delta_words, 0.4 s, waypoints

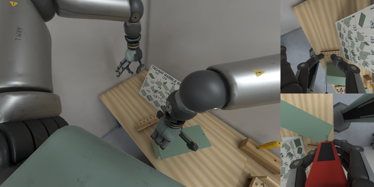R 101 446 137, -1 100 -1, -74 -1 -67, 35, tips 0 -27 144, 23 23 146, 0 26 146, -23 22 146. L -34 396 501, 0 100 -1, 96 0 29, 16, tips 0 18 145, 23 -102 129, 0 -16 147, -23 -102 129. Base. Camera 774, 0 77 64, 100 0 0

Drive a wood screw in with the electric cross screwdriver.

R down 8 near 1 tipaway 0 close 15t500535484i500478491m500476491r500479492 L right 0 tipaway 0 open 1t500500501i500501500m500500500r500500500 B500500500
